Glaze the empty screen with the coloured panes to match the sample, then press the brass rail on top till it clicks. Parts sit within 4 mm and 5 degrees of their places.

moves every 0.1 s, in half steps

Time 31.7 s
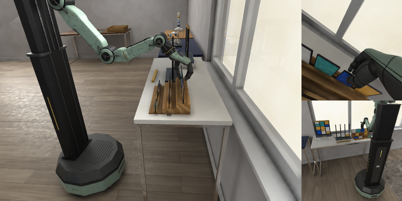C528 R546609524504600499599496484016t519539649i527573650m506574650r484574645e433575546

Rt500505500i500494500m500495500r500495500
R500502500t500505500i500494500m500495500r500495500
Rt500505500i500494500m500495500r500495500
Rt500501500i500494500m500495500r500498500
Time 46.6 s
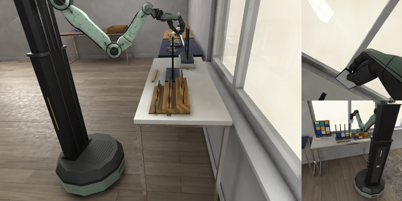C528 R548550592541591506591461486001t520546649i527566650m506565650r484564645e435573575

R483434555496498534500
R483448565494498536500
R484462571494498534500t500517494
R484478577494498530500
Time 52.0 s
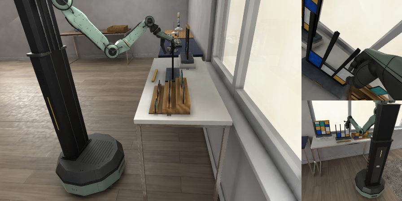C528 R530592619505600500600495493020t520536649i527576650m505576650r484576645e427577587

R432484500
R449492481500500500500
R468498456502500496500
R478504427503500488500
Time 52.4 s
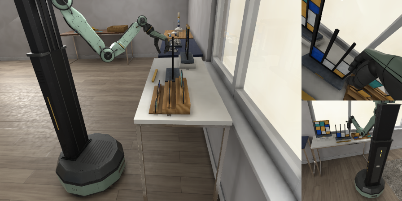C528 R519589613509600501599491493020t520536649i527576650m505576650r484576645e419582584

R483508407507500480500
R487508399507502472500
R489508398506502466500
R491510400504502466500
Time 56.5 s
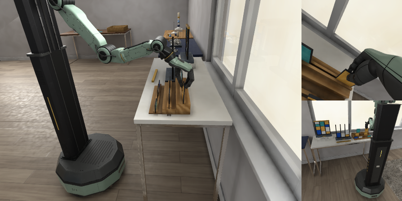C528 R543610498504600500599496484003t520545649i527566650m505568650r483570646e434570534

R500488500t502522493i499493496m500494498r501498499
R500474500t502522492i499490496m500493497r501496498
R500452504
R501436512498500498500t502520493m501492497r500497499
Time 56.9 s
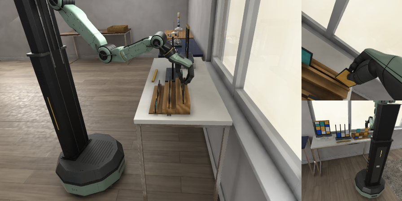C528 R543602499504600499599496484001t520547649i527567650m505567650r484567645e435570534

R500430536495500490500
R497434562495500482500i500489496
R494442576493500474500
R494448580492500470500
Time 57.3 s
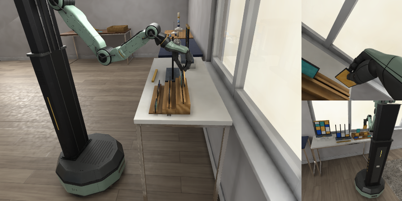C528 R543588512520598494597480484000t520547649i528567650m505567650r484567645e431575540

R494456580494500466500
R494458580494498464500
R494460584496498468500
R497458590501498472500
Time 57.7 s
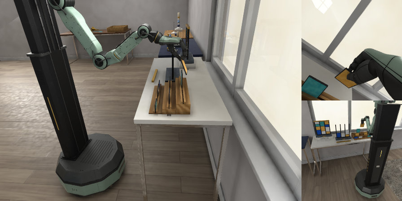C528 R543579530543590491589456486000t520547649i528567650m505567650r484567645e420584551

R497458594503496480500
R499458594505496488500
R501458594508496496500
R503458592508496500500
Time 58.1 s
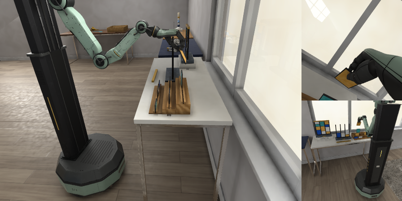C528 R543569552551586496585449486000t521547649i528567650m505567650r484567645e418586558

R505458588508496500500
R504460584506496500500
R502464582506496500500
R500468584508496500500
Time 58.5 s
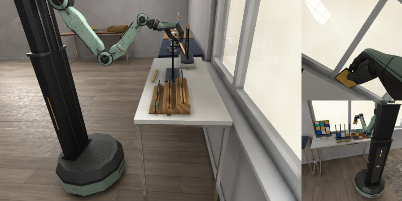C528 R544562568551586501585450486000t521547649i528567650m505567650r484567645e422583565

R501466590508494500500
R499466594508494502500m500493496r500499500
R497466596506496502500
R497466598506496504500
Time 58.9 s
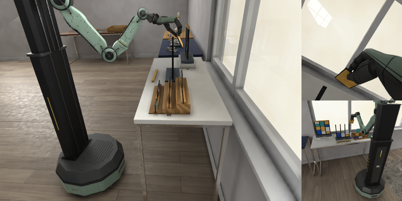C528 R544554592550586508586451486000t520547649i528567650m505566650r484567645e427580573

R499466600505496514500
R503466598501496524500
R505466594498498530500
R505468592494498534500
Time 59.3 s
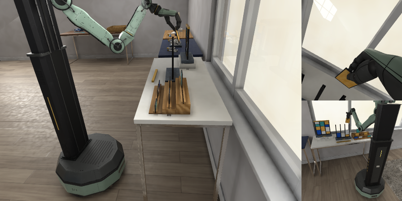C528 R544547613533594509594468488000t520547649i528567650m505566650r484567645e439568585

R503470590492498534500
R503472590490500533500
R503476590489500529500
R500482586491500522500t500519493m501493496r500499500
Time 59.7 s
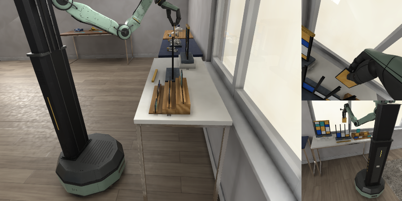C528 R543542633509600501599491490000t520547649i528567650m505566650r484567645e450548600

R500494568495500514500
R501504548498500506500
R499512526
R500516506
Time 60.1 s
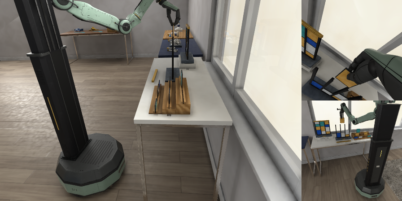C528 R543544642504600499599496490000t520547649i528567650m505566649r484566645e451540608

R500512498
hold
Rr500498499
hold
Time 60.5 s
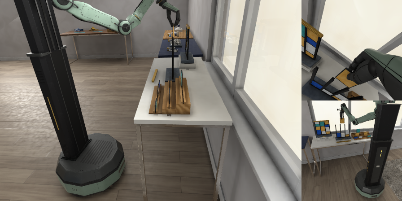C528 R543545642504600500599495490000t520547649i528567650m505566649r484566645e451542607

hold
R498502500500498500500
R496506500498494500500
R496508500498492500500
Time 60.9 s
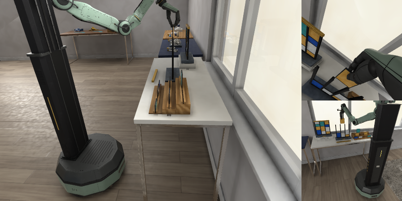C528 R542546642505600499600495493000t520547649i528567650m506566649r484566645e450543607

R496508498500492500500
R496512498
R498518498500498500500
R500522500
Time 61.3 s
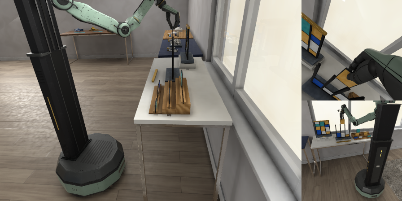C528 R542549642505600499600495496000t520547649i528567650m506566649r484566645e449545606

R500526500
R500540500
R500558498500502500500
R500576498500504500500
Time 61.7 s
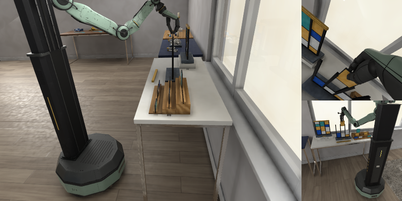C528 R542560642504600499600496495000t520547649i528567650m505566649r484566645e447550604

R500588500500504498500
R500592500
R500592500
R500590500
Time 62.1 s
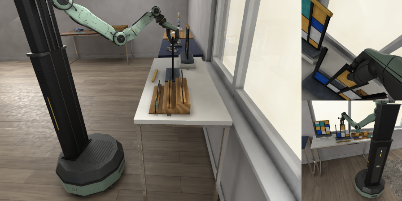C528 R542578642505600499600495494000t520547649i528567650m506566649r484566645e441559602

R500588498
R500576498
R500562500
R500544500
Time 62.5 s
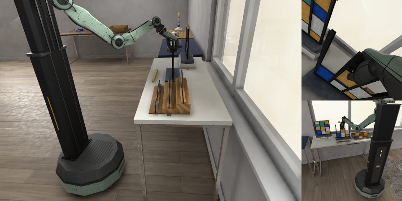C528 R542596642505600499600495494000t520547649i528567650m506566649r484566645e437564599

R500528500t499514495i499492497m500494497
R498518498t500505499i500497499m500498499r500499500
R500510500t500499500i500501500m500501500r500501500
hold
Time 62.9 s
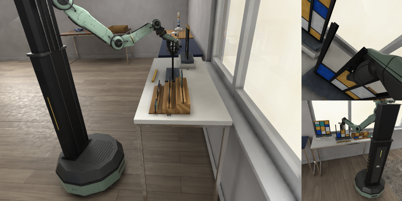C528 R542600642505600499600495494004t520545650i528568650m505568650r484567645e436565599

R498500500i500501500m500501500r500501500
Rt500500499i500501500m500501500r500501500
Rt500497500i500503500m500503500r500503500
R500500500t500491500i500507500m500506500r500507500
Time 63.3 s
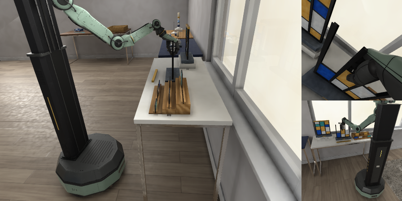C528 R542600642505600499600495493008t520543649i528571650m505570650r484569645e436565599

Rt499491500i500508500m500508500r500509500
Rt499494499i500504500m500505500r500506500
Rt500498499m500501500
R500498500i500499500
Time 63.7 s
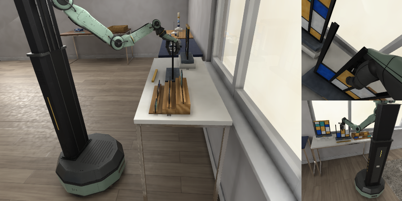C528 R542600642505600499600495493021t520536649i528576650m505576650r483577645e436565599

R500486500t500501500
R498472500
R488452501
R472442501500500502500
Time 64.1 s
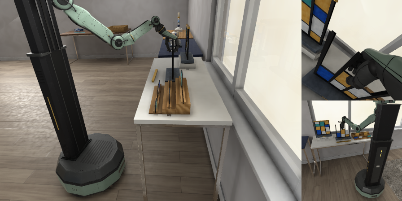C528 R540592642505600499600495493020t520537649i528576650m505575650r483577645e436565599

R450450503
R430466504
R420478504
R418482502500500500500
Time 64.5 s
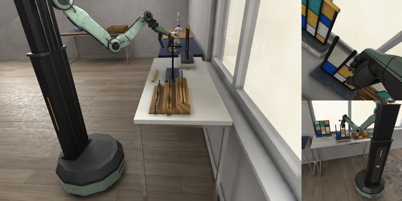C528 R525585643506600500600494493020t520537649i528576650m505575650r483577645e430570600

R427490482502500496500
R438500457506500492500
R452510432509502483500
R464516416513502475500
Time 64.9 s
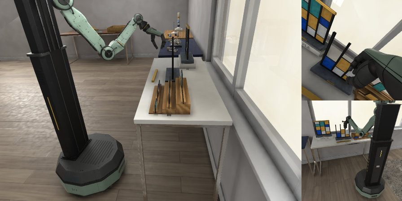C528 R513585632516599505598484492020t520537649i528576650m505575650r483577645e417581592

R475520407515502471500
R485524403512502467500
R493526400508504468500
R501528396507506472500
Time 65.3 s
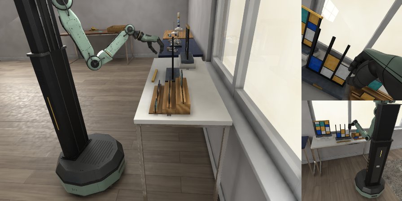C528 R511589612539591513592463488020t520537649i528576650m505575650r483577645e397593575

R517530397501506482500
R529532400494506494500
R539534406490506509500
R543538412489508523500
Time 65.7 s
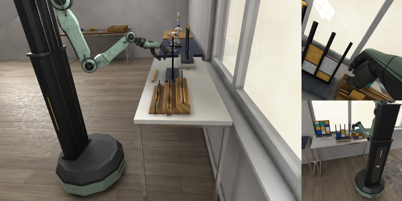C528 R518596590539592508591462486020t520537649i528576650m505575650r483577645e391595568

R544538420488506531500
R540540426490504535500
R538544428492504534500
R536550428494504532500
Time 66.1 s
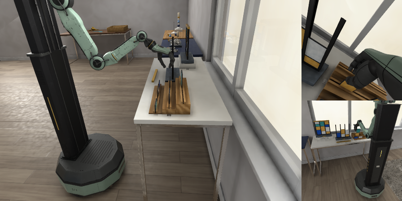C528 R525605575518598501597483485020t520537649i528576650m505575650r483577645e407590566

R529552440497504524500
R520550457499502516500
R511538475498500508500
R503524490
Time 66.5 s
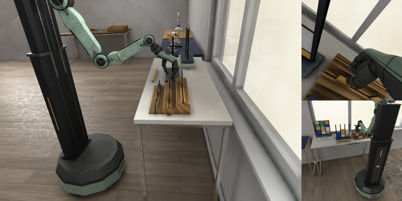C528 R530616565503600500599497484020t520537649i528576650m505575650r483577645e416587564

R500514498
hold
hold
hold
hold
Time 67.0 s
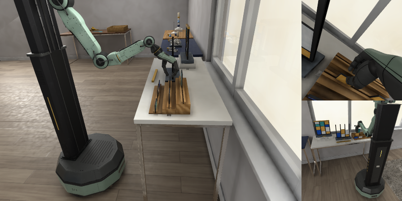C528 R530617565504600499599496484020t520537649i528576650m505575650r483577645e415587564

R500508500
R500518498
R500530498
R502536500t500501500i500498500m500499500r500499501
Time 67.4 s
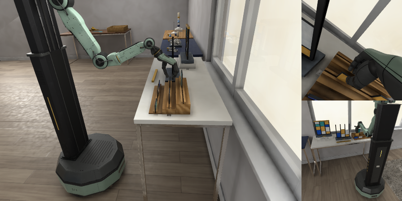C528 R530620565504600499599496484020t520537649i528576650m505575650r483577645e414587563

R502532500t500504500i500495500m500495500r500496501
R500518500t500504500i500495500r500495500
R498508500t500504500i500495500m500495500r500494500
Rt500504500i500495500m500495500r500494500
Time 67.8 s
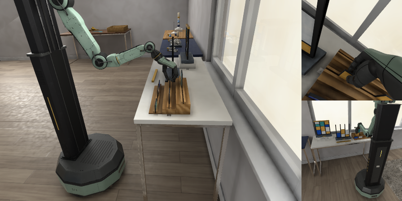C528 R530626565504600499599496484010t520541649i528570650m505570650r483572646e413588563

Rt500504500i500494500m500495500r500495500
Rt499504500i500494500m500495500r500494500
Rt499500500m500499500r500499500
Rt500507498i499497498m500499499r501498499
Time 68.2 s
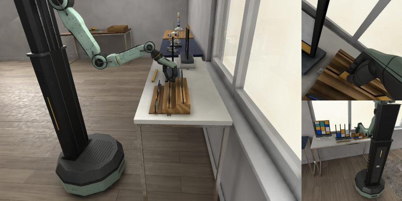C528 R530626565504600499599496484004t519542649i528564651m505566650r483567646e413588563

Rt502515495i499495497m500498498r501497499
Rt502519493i499492496m500496498
R502496500r500497499
R502486500i500491497m500495498r500496498
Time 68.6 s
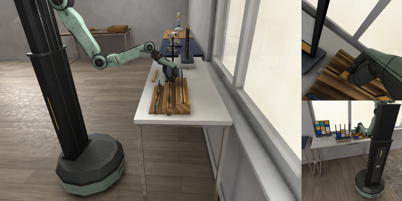C528 R530626565504600499599496484001t520545648i527564650m505566650r484567646e413588563

R502470500
R502446504
R505426512500502496500m501495498
R513414525501500488500
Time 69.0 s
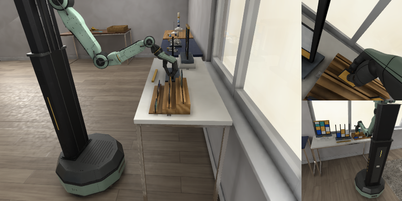C528 R530617565505600499599495484001t520545648i528565650m505565649r484565645e415587564

R520410537501500478500
R522410541502500470500
R522412539504498466500
R522416537504498464500
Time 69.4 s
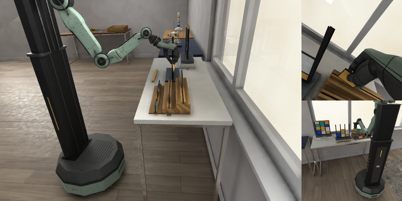C528 R536595574526597501595474484001t520545648i528565650m505565649r484565645e415587567

R524416539504498464500
R528416545504498468500
R529414551507496476500
R527416561507496486500
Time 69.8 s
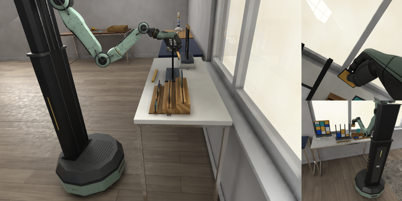C528 R542579582546589505588455484001t520545648i528565650m505565649r484564645e417586570

R526422571506496494500
R520432581506496500500
R513442589506496500500i499489495r500499500
R507450596506496500500
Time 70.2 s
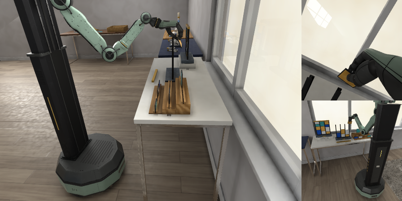C528 R548561602550586511586452485001t520545648i528565650m505565649r484565645e427579578

R503458600506496502500
R501464602505496510500
R501468604501496518500
R501472604495498526500
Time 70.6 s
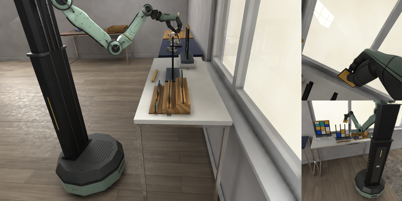C528 R548554621545588515589457485001t520545648i527565650m505565649r483565645e435570590

R501476600492498532500
R501480594490498533500
R499484588488498531500
R496488582487500527500
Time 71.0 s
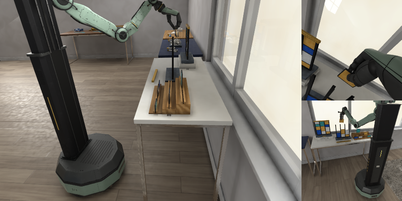C528 R547550645520598507598481489001t520545648i527565650m505565649r483565645e446551605

R496492578489500523500
R496496574491500518500
R495504564495500512500
R497512550
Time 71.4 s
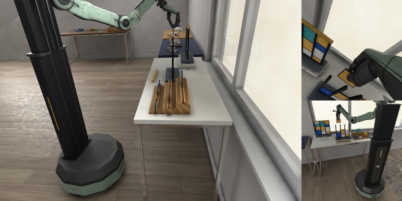C528 R545549661505600500599495489001t520545648i527565650m505565649r483565645e449534616

R499518524500498500500
R498516506500498500500
R500510498500500500500
hold
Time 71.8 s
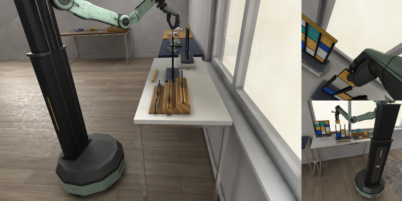C528 R545553664505600499599495490001t520545648i527565650m505565649r483565645e449533618

hold
Rt500516494i499490496r501498499
hold
hold
